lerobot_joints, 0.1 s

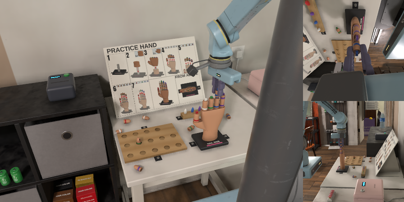R joints 29 11 25 124 -21 54 64, 426 -40 208, 0 -1 -100, -97 -23 0, 14. Torso joints 472. Base. Camera -216 359 608, 83 -23 -51, -28 -96 -3
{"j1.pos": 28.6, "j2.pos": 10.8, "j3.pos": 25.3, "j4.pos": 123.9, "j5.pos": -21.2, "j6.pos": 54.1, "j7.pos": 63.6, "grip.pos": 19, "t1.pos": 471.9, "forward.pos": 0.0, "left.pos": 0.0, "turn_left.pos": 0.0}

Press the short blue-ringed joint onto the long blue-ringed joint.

{"j1.pos": 28.2, "j2.pos": 11.7, "j3.pos": 25.0, "j4.pos": 124.7, "j5.pos": -21.3, "j6.pos": 52.2, "j7.pos": 64.8, "grip.pos": 12, "t1.pos": 471.6, "forward.pos": 0.0, "left.pos": -0.1, "turn_left.pos": 0.0}
